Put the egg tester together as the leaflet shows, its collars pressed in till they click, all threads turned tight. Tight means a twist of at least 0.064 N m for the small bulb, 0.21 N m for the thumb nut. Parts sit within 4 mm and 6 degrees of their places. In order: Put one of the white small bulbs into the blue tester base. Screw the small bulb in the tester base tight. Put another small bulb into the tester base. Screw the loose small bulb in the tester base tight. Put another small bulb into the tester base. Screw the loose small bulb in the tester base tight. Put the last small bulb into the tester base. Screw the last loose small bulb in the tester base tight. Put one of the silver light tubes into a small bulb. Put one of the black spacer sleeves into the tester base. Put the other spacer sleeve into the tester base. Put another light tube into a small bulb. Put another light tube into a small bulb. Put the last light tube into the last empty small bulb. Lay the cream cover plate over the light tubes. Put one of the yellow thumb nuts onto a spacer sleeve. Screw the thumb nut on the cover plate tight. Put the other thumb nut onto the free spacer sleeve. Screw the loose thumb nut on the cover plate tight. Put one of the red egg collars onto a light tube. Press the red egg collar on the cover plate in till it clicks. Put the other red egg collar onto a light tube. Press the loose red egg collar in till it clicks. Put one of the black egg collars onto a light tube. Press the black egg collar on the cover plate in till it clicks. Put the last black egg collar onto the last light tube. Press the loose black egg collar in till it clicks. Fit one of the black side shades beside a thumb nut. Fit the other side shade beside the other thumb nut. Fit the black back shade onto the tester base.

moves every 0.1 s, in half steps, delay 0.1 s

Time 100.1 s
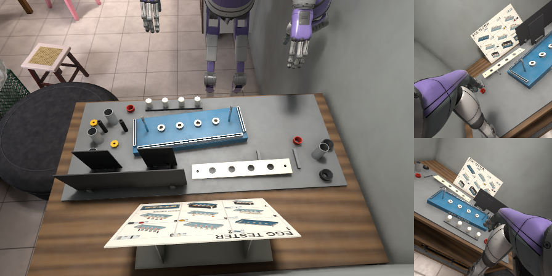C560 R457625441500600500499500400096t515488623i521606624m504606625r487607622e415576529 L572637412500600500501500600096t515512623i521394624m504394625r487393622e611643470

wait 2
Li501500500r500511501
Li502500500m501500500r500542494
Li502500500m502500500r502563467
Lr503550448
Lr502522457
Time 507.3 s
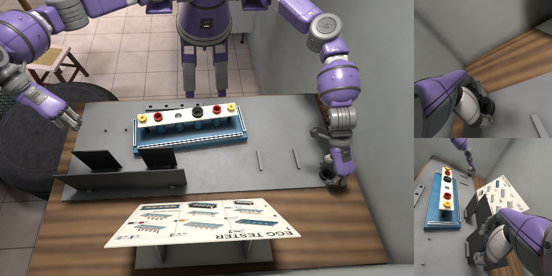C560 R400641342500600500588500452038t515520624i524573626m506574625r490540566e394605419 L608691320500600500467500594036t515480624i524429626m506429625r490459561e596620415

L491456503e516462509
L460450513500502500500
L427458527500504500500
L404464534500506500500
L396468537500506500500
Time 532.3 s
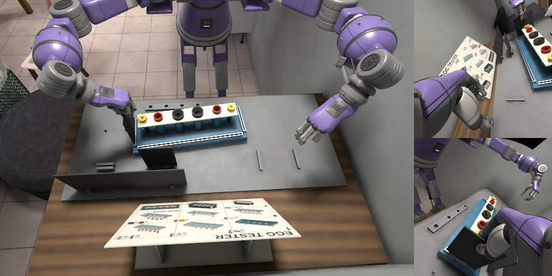C560 R435653359504600500598496520000t515537624i524553625m506551625r490543556e393612420 L574640333500600500581500558047t515484624i524422626m506422626r490460566e598601417

Rt500503499i500499499m500498499
Rt500499500i500501500m500501500
Rt500499500i500502500m500501500
Rt500498500i500502500m500502500
Rt500498500i500503500m500502500
Rt500494500i500507500m500507500r500499502
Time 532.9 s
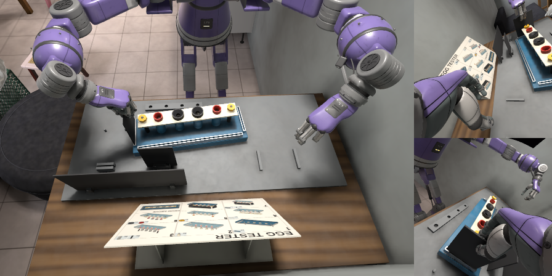C560 R434654359504600500598496520003t515535624i524554625m506553625r490543556e393613420 L574640333500600500581500558047t515484624i524422626m506422626r490460566e598601417

Rt500491500i500511500m500513500r500499505
Rt500493500r500497506
Rt500497500r500498506
Rr500499505
hold
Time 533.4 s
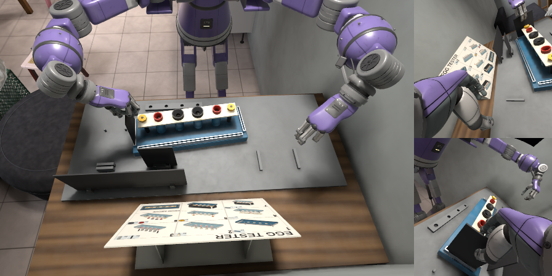C560 R434654359504600500598496520024t515527624i524566625m506566625r490540562e393613420 L574640333500600500581500558047t515484624i524422626m506422626r490460566e598601417

Rr500500502
Ri500501500
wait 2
R500474500
R500448500e502476499
R503432497e507466491
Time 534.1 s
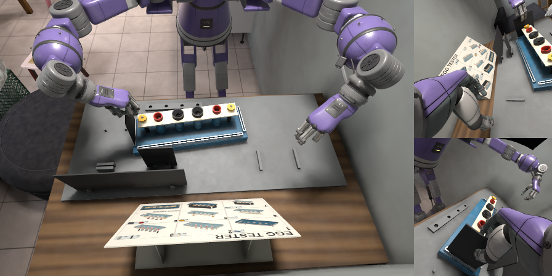C560 R434653359504600500598496520025t515527624i524567625m506567625r490540566e393612420 L574640333500600500581500558047t515484624i524422626m506422626r490460566e598601417

R508430493500506500500
R517456483503528501500
R524482472503552501500
R530504465501564502500
R532514460500568500500
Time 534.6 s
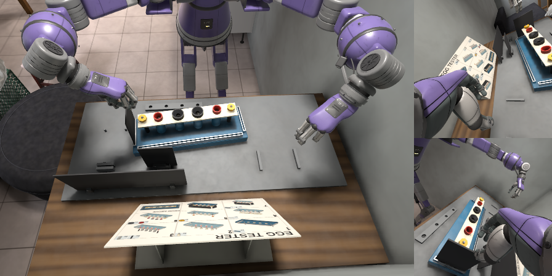C560 R437639356503600500600497506025t515527624i524567625m506567625r490540566e394606420 L574640333500600500581500558047t515484624i524422626m506422626r490460566e598601417

R536520459500568500500
R536520459500568500500e496494506
R537518461500568500500e499490503
R535518461500568500500e506488493
R535520461501568502500
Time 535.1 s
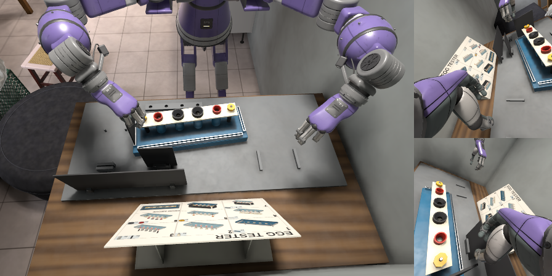C560 R447643344502600500581498442025t515527624i524567625m506567625r490540566e392605421 L574640333500600500581500558047t515484624i524422626m506422626r490460566e598601417

R536516459499568503500
R537520461501566502500
R535518461500562500500
R530516465498556501500
R526516471499550503500e542486465
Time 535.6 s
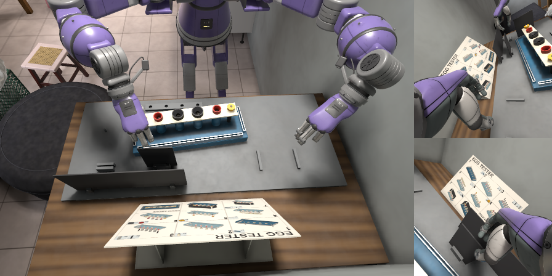C560 R456648334501600501533500406025t515527624i524567625m506567625r490540566e399603414 L574640333501600500581500558047t515484624i524422626m506422626r490460566e598601417

R518522480501536502500
R512524487501522502500
R504520494
R501506497498502501500
hold
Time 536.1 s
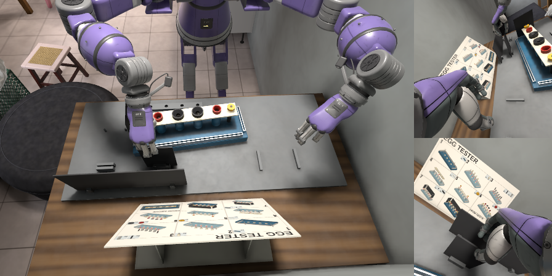C560 R460653329500600501505501400025t515527624i524567625m506567625r490540566e407602408 L574640333500600500581500558047t515484624i524422626m506422626r490460566e598601417

hold
R501518502
R503534503
R501540502
R500534500
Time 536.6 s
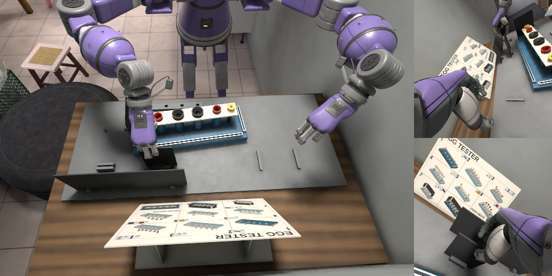C560 R461656329500600500505500400025t515527624i524567625m506567625r490540566e406603408 L574640333500600500581500558047t515484624i524422626m506422626r490460566e598601417

R500526500
R500518500
R500508500
hold
hold
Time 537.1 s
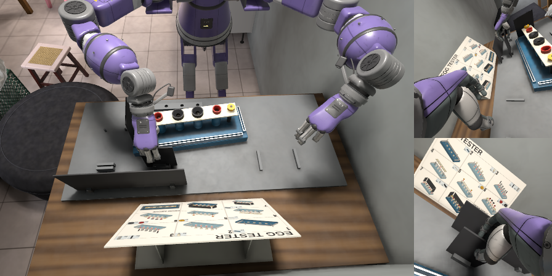C560 R461662329500600500505500400025t515527624i524567625m506567625r490540566e407606408 L574640333500600500581500558047t515484624i524422626m506422626r490460566e598601417

Rt500501500i500499500m500497500
Rt500503500i500496500m500495500
hold
Rt500503500i500496500m500495500
Rt500503500i500496500m500495500
Ri500496500m500495500
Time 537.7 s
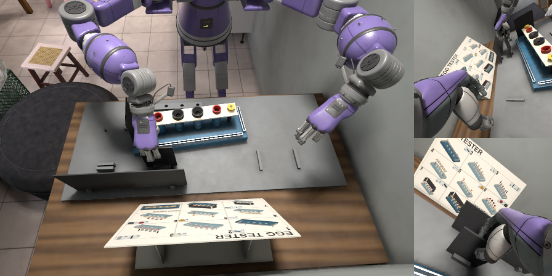C560 R461662329500600500505500400017t515530624i524563625m506561625r490540566e407606408 L574640333500600500581500558047t515484624i524422626m506422626r490460566e598601417

Rt500503500i500496500m500495500
Ri500496500m500495500
Rt500503500i500496500m500495500
Rt499503500i500496500m500496500
Rt499503500i500496500m500497500
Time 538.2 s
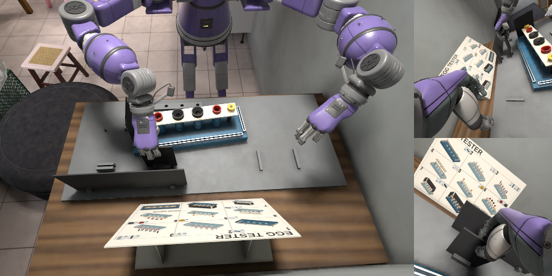C560 R461662329500600500505500400006t516534624i524557625m506553625r490540566e406606408 L574640333500600500581500558047t515484624i524422626m506422626r490460566e598601417

Rt500499500i500495500m500499499
Rt500501500i499500500m500498499
Rt501507498i499499499m500496498r500500499
Rt501512496i499497498m499494497r500500497
Rt501512496m499494497
